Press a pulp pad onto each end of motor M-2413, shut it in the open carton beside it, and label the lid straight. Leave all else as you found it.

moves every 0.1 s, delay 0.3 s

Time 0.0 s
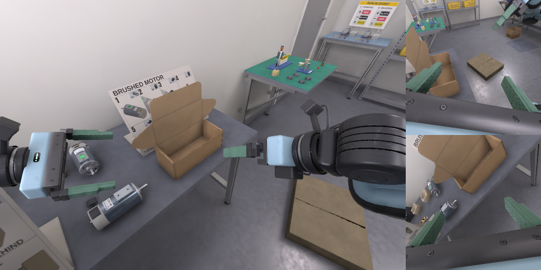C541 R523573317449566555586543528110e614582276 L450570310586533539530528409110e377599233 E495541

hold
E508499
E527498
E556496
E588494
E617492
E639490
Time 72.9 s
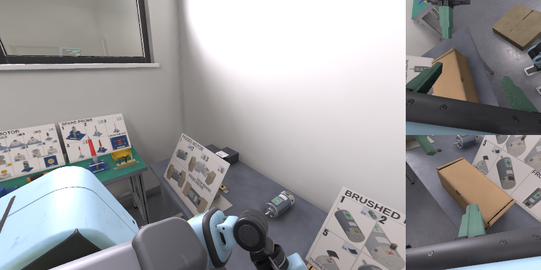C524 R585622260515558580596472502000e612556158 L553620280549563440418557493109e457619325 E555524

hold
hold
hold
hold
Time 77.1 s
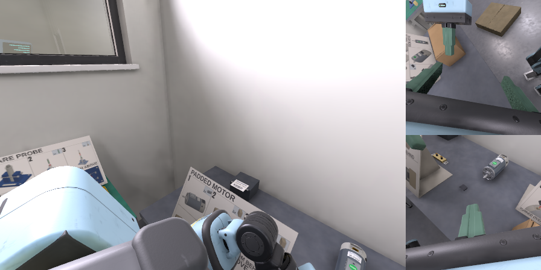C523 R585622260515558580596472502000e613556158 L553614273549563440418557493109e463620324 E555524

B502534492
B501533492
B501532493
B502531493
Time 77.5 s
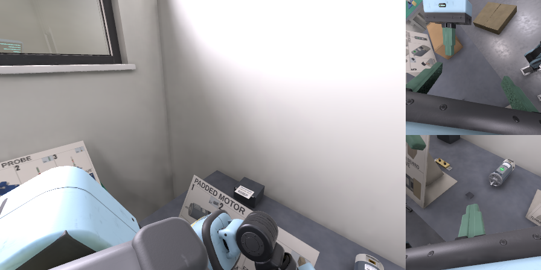C524 R585622260515558580596472502000e613556158 L553614273549563440418557493109e463620324 E555524

B502529493
B501527494
B501525494
B501524494
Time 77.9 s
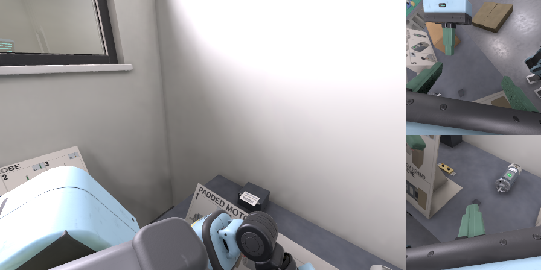C524 R585622260515558580596472502000e612556159 L553614273549563440418557493109e463620325 E555524

B501523495
B501521496
B501518496
B501516496
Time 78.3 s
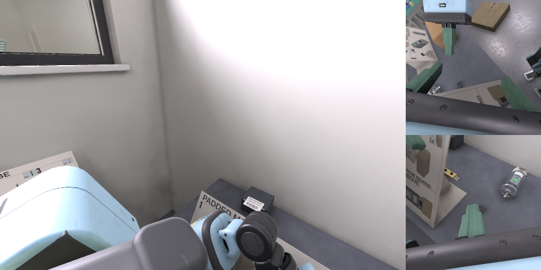C524 R585622260515558580596472502000e612556159 L553614273549563440418557493109e462620325 E555524

B501514496
B501512497
B500511498
B500509498
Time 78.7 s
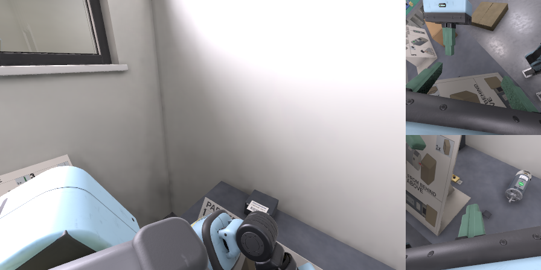C524 R585622260515558580596472502000e612556158 L553614273549563440418557493109e463620324 E555524

B500506498
B500504499
hold
hold
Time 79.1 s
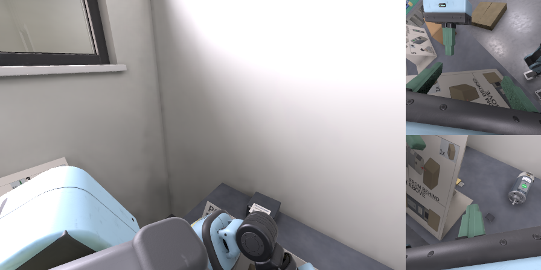C524 R585622260515558580596472502000e613556158 L553614273549563440418557493109e463620324 E555524

hold
L498491510504503497500
L496482522508507494500
L495474533511510491500
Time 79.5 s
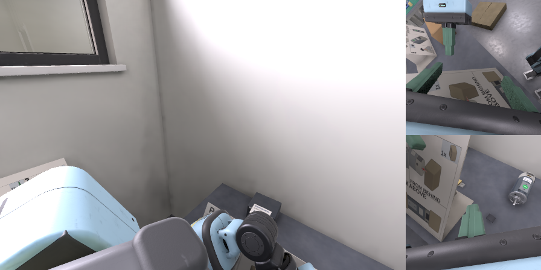C524 R585622260515558580596472502000e613556158 L553614273549563440418557493109e463620324 E555524

L494469539513512489500
L493466543515514488500
L493465544515514487500
L493464544515514487500
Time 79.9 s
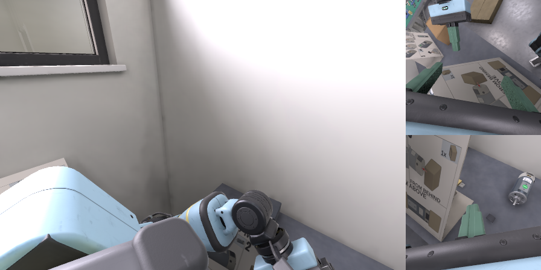C524 R585622260515558580596472502000e612556158 L551605284549565442425565510109e463614330 E555524

L494466544516514488500
L495472542516514488500
L497479540516514488500
L499489538517514488500
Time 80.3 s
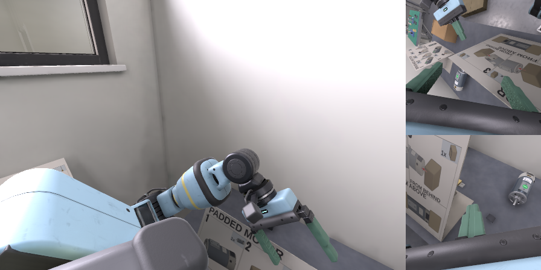C524 R585622260515558580596472502000e613556158 L548589303550568447444572540109e461602342 E555524

L500497537518514489500
L501502536518514489500
L502504535518514489500
L502507534518514489500
